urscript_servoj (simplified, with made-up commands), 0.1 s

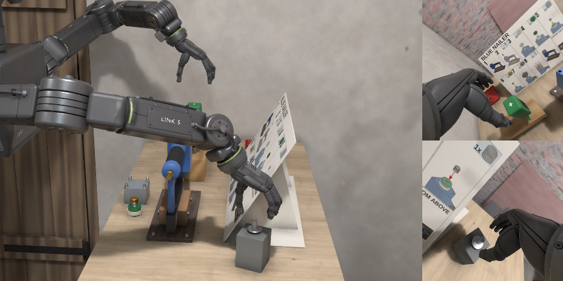R joints 105 32 -122 69 84 -42 45, 695 -217 935, 0 0 -100, 100 1 0, 49, tips 13 8 105, 18 69 105, 4 70 105, -10 70 102, -23 72 92. L joints 134 62 -117 113 85 -70 52, 515 259 1099, 0 -1 -100, -100 0 0, 76, tips 12 5 104, 18 -84 105, 3 -84 105, -10 -84 102, -24 -84 88. Torso joints 677. Base. Camera 661 -1251 1463, -6 94 -34, 100 7 2
right: servoj([1.8248, 0.5536, -2.1339, 1.2068, 1.4735, -0.7352, 0.7935])
right: rq_move(101)
right: set_thumb([0.013, 0.008, 0.105])
right: set_index([0.018, 0.069, 0.105])
right: set_middle([0.004, 0.070, 0.105])
right: set_ring([-0.010, 0.070, 0.102])
right: set_little([-0.023, 0.072, 0.092])
left: servoj([2.3440, 1.0763, -2.0437, 1.9780, 1.4817, -1.2141, 0.9089])
left: rq_move(15)
left: set_thumb([0.012, 0.005, 0.104])
left: set_index([0.018, -0.084, 0.105])
left: set_middle([0.003, -0.084, 0.105])
left: set_ring([-0.010, -0.084, 0.102])
left: set_little([-0.024, -0.084, 0.088])
set_torso([0.677])
set_base([0.000, 0.000, 0.0000])

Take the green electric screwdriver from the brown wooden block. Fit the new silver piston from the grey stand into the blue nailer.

right: servoj([1.8139, 0.5416, -2.1379, 1.2029, 1.4602, -0.7305, 0.8102])
right: rq_move(133)
right: set_thumb([0.013, 0.013, 0.105])
right: set_index([0.018, 0.064, 0.105])
right: set_middle([0.004, 0.065, 0.105])
right: set_ring([-0.010, 0.065, 0.102])
right: set_little([-0.023, 0.067, 0.092])
left: servoj([2.2847, 1.1080, -2.0714, 2.0249, 1.4037, -1.1557, 0.9373])
left: rq_move(56)
left: set_thumb([0.012, -0.002, 0.104])
left: set_index([0.017, -0.078, 0.105])
left: set_middle([0.003, -0.078, 0.105])
left: set_ring([-0.010, -0.078, 0.102])
left: set_little([-0.024, -0.083, 0.089])
set_base([0.000, 0.000, 0.0003])
